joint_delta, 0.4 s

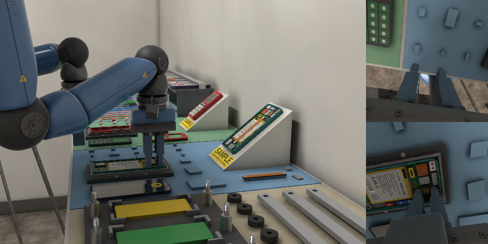R joints -36 -1 112 0 -110 -55, 356 -16 24, 0 0 -100, 100 2 0, 15. L joints -26 -39 142 0 -103 -153, 187 162 39, 0 0 -100, 1 -100 0, 30. Torso joints 699. Base. Camera 224 -891 314, 22 95 -22, 97 -23 0

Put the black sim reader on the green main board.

R501501499501499500515 B500500500
